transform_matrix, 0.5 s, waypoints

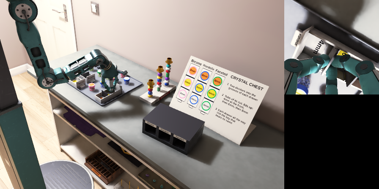R 426 -121 897, 4 -1 -100, -100 2 -4, 2, tips 0 -12 152, 7 4 152, -7 4 152. Base. Camera -388 -1073 1728, 62 54 -57, 68 -74 3
matrix: -0.018 -0.999 0.042 0.426 -1.000 0.017 -0.009 -0.121 0.008 -0.042 -0.999 0.897; gripper: 0.002; thumb: 0.000 -0.012 0.152; index: 0.007 0.004 0.152; middle: -0.007 0.004 0.152
base: 0.000 0.000 0.000

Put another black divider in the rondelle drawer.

matrix: -0.018 -0.999 0.038 0.426 -1.000 0.017 -0.007 -0.121 0.007 -0.038 -0.999 0.897; gripper: 0.010; thumb: 0.000 -0.015 0.152; index: 0.010 0.006 0.152; middle: -0.010 0.005 0.152
